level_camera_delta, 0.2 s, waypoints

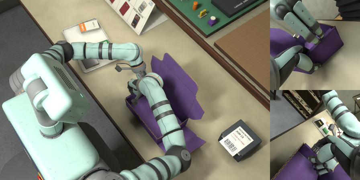R -2 1229 733, 3 100 -4, -56 5 83, 18, tips 12 23 104, 18 54 105, 4 54 104. L 41 1289 781, 3 100 -4, -60 5 80, 8, tips 13 -31 103, 18 -51 105, 4 -52 105. Base. Camera 1312, 0 85 52, 100 0 0

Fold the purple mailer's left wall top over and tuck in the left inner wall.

R502508497497500498506t500500500i500508502m500503503 L501500501500500500497t500500499i500503500m499501499 B500500500
